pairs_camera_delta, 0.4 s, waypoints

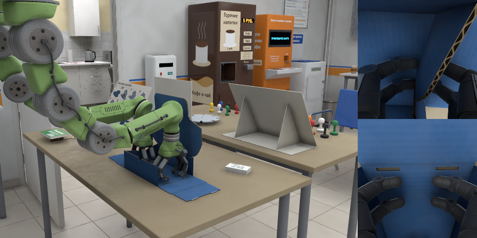R -32 222 1329, -3 97 26, -79 14 -60, 42, tips 19 -29 131, 18 29 131, -18 28 131, -18 -28 131. L -150 198 1477, 2 98 22, -62 -16 77, 0, tips 18 10 128, 18 -6 128, -18 -7 128, -18 7 128. Base. Camera 510, 0 -98 -22

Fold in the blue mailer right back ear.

R: position x=+40 y=-10 z=-53 rotation rx=+0.1 ry=+0.0 rz=+0.0 grip=+1 index index_x=+0 index_y=+0 index_z=+0 middle middle_x=+0 middle_y=+0 middle_z=+0 ring ring_x=+0 ring_y=+0 ring_z=+0 | L: position x=-2 y=+14 z=+2 rotation rx=-0.2 ry=-0.4 rz=+0.7 thumb thumb_x=+0 thumb_y=-5 thumb_z=-1 index index_x=+0 index_y=+6 index_z=-2 middle middle_x=+0 middle_y=+7 middle_z=-2 ring ring_x=+0 ring_y=-7 ring_z=-2 | base forward=+0 left=+0 turn_left=+0.0
